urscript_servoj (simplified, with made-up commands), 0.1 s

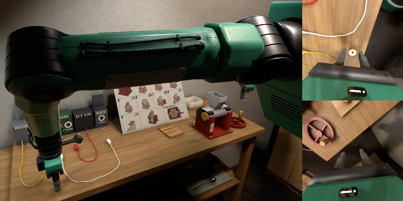R joints 77 43 -101 75 -95 68 -37, 670 -335 956, 1 0 -100, 94 -33 1, 46. L joints 43 90 -89 84 96 -44 92, 345 709 884, 0 0 -100, -98 -18 0, 41. Torso joints 811. Base. Camera -281 598 1447, 86 -31 -40, -32 -95 3
right: servoj([1.3497, 0.7560, -1.7601, 1.3134, -1.6547, 1.1923, -0.6395])
right: rq_move(149)
left: servoj([0.7518, 1.5664, -1.5478, 1.4646, 1.6708, -0.7740, 1.6044])
left: rq_move(161)
set_torso([0.811])
set_base([0.000, 0.000, 0.0000])

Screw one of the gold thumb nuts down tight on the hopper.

right: servoj([1.3497, 0.7572, -1.7602, 1.3149, -1.6549, 1.1918, -0.6392])
left: servoj([0.7385, 1.5472, -1.5550, 1.4469, 1.6715, -0.7531, 1.6052])
